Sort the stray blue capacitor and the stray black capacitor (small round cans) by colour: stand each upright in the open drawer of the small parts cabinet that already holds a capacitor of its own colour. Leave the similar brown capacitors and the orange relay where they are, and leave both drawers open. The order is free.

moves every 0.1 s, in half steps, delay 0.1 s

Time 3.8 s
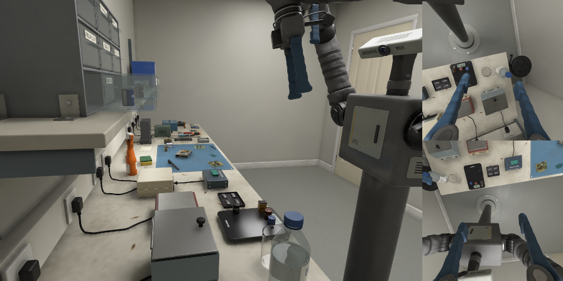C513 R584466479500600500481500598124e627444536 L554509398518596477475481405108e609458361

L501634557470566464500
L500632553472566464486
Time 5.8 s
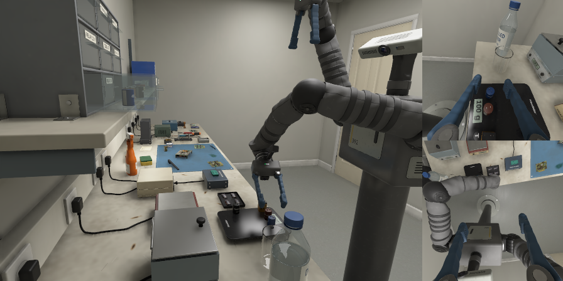C513 R584466479500600500481500598124e627444536 L553596426501554416400500499056e570507418

L501532496
L501548494
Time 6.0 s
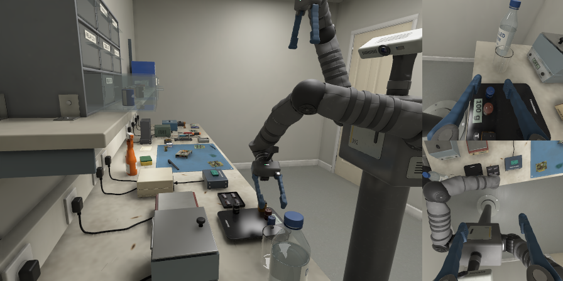C513 R584466479500600500481500598124e627444536 L553597425501554416400500499056e570508418

L501556494
L501550496
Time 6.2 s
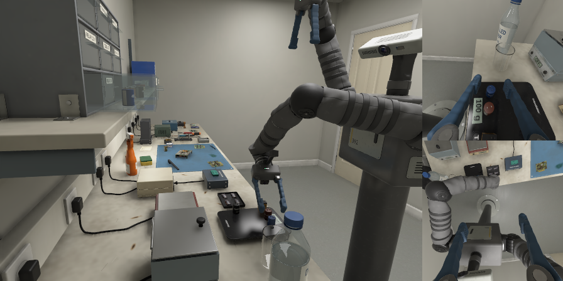C513 R584466479500600500481500598124e627444536 L553601425501554416400500499056e569511418

L500540498
L500524500
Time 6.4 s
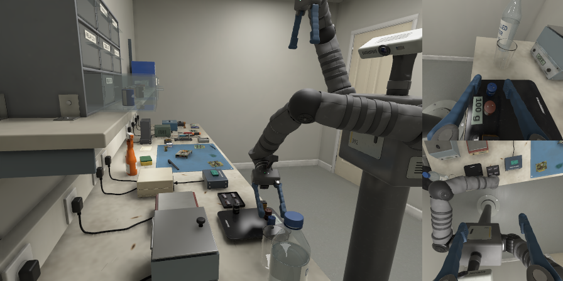C513 R584466479500600500481500598124e627444536 L553605425501554416400500499056e568514419

hold
hold
